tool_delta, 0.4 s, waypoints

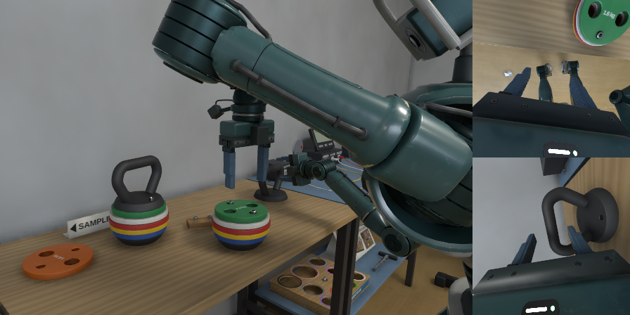R 177 289 1248, -54 20 82, 18 98 -12, 63. L 26 183 692, 1 100 1, 76 -1 65, 78. Base. Camera 412, 1 20 98, 100 -3 0

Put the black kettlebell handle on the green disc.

R496498576500500500495 L501500500 B500500500
